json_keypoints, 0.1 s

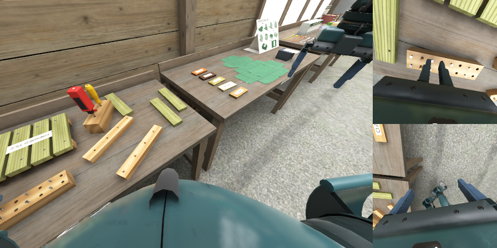R 420 -443 317, 1 1 -100, -64 -77 -1, 110. L 253 542 88, 0 0 -100, 59 -81 0, 20. Base. Camera 108 -10 500, 67 -8 -73, -12 -99 0
{"right": {"points": [419.4, -444.5, 436.8, 461.8, -393.4, 317.6, 379.1, -493.6, 316.0]}, "left": {"points": [252.9, 542.1, 208.1, 264.4, 525.7, 88.1, 240.9, 558.2, 88.1]}, "base": [0.0, 0.0, 0.000]}

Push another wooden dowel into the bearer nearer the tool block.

{"right": {"points": [420.0, -444.4, 436.3, 462.3, -393.3, 317.0, 379.6, -493.5, 315.6]}, "left": {"points": [231.6, 560.4, 205.1, 242.6, 544.5, 85.0, 219.1, 576.9, 85.2]}}
